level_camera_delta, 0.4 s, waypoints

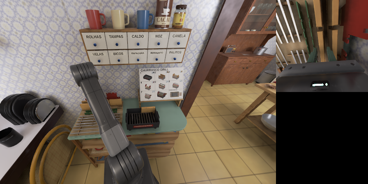R -369 659 676, 0 100 0, -8 0 100, 32. Base. Camera 749, 0 61 79, 100 0 0

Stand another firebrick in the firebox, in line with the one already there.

R500499501500500500468 B500500501
